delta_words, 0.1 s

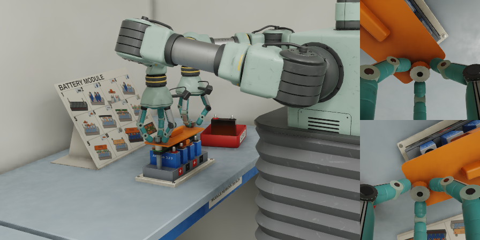R 27 396 1634, 0 100 0, -99 0 -11, 30, tips 0 -23 145, 20 11 146, -20 12 145. L -72 397 1462, 0 100 0, 76 -1 -64, 32, tips 0 24 146, 20 -12 146, -20 -12 145. Base. Camera 1392, -1 23 97, 100 2 0

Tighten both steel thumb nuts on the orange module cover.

R up 1 ccw 12 open 6t500497501i503502501m497501502 L right 0 ccw 12 open 5t500501501i503499501m497499501 B500500500
